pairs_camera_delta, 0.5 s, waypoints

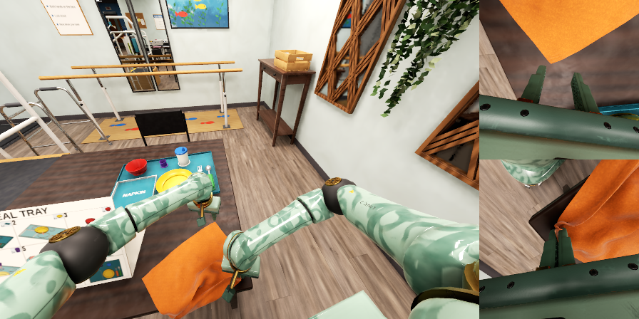R 5 392 547, 1 77 64, -99 -10 13, 2. L -127 232 653, 1 72 70, -99 -8 10, 40. Base. Head -18 40. Camera 677, 0 -77 -64

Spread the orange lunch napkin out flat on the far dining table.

R: position x=-12 y=+6 z=-8 rotation rx=+0.0 ry=-0.1 rz=-0.1 grip=-2 | L: position x=+0 y=+0 z=+0 rotation rx=+0.1 ry=-0.3 rz=-0.3 | base forward=+5 left=-16 turn_left=+0.4
